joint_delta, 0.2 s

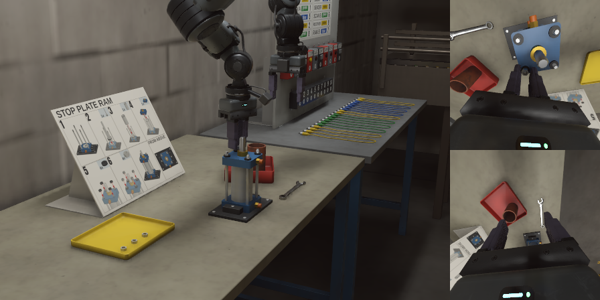R joints 82 63 -124 122 -56 -23 52, 303 -311 255, 0 0 -100, -100 0 0, 76. L joints 50 5 -92 79 -75 -38 138, 333 -32 169, 0 0 -100, 38 93 0, 20. Torso joints 712. Base. Camera -312 1335 564, 43 -86 -26, -89 -45 1

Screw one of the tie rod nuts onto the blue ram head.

R501500500501499500500500 L469502546492478466739500 B500500500
